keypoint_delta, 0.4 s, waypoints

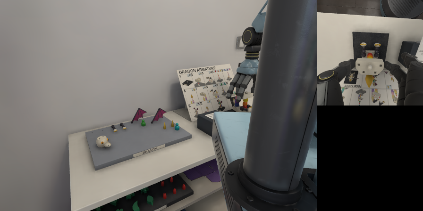R 446 262 868, 0 100 1, -89 0 -46, 77, tips 0 -52 176, 30 94 176, 0 48 178, -30 94 177. Camera 409, -1 34 94, 100 4 0

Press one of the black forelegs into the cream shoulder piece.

R486464494509500505490500495t500489500i500519489m500502500r500518488
